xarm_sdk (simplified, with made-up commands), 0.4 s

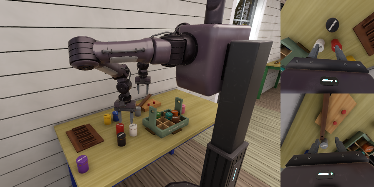R 523 5 154, 0 0 -100, -70 -71 0, 53. L 321 279 108, 0 -1 -100, 71 71 0, 54. Base. Camera -340 669 575, 75 -55 -37, -60 -80 0
right.set_servo_cartesian([523.1, 5.1, 153.6, -179.9, 0.2, -44.8])
right.set_gripper_position(413)
left.set_servo_cartesian([320.7, 279.4, 108.1, -179.8, 0.5, 135.0])
left.set_gripper_position(414)
base.move(0.0, 0.0, 0.0)

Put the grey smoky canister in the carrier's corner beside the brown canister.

right.set_servo_cartesian([523.2, 5.2, 153.5, -179.9, 0.2, -44.8])
left.set_servo_cartesian([292.0, 377.2, 109.0, -179.9, 0.3, 135.1])
left.set_gripper_position(522)
base.move(-0.1, 0.0, 0.0)
